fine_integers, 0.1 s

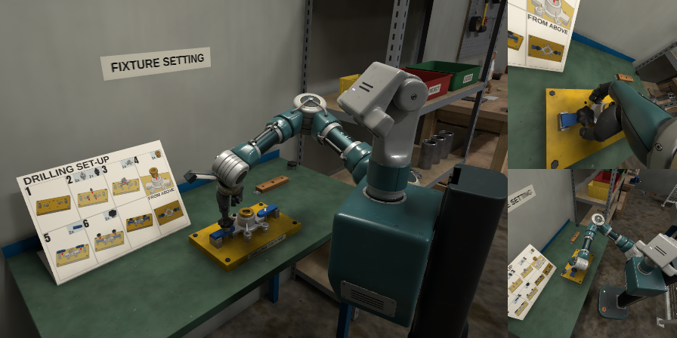R 495 -70 112, 0 1 -100, 62 -78 -1, 60, tips 15 9 125, 24 84 125, 6 84 125, -10 40 66, -22 39 60. Base. Camera -58 656 678, 48 -77 -42, -85 -53 0
49506,-7018,11202,-29538,-10329,-14,5966,1471,938,12470,2371,8416,12523,629,8393,12517,-988,4030,6575,-2160,3912,5964,0,0,0

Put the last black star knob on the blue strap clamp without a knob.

50056,-10390,13231,-29533,-10328,-10,5944,1442,944,12473,2398,8433,12527,651,8431,12515,-993,3986,6546,-2139,3910,5970,-2,-2,-1
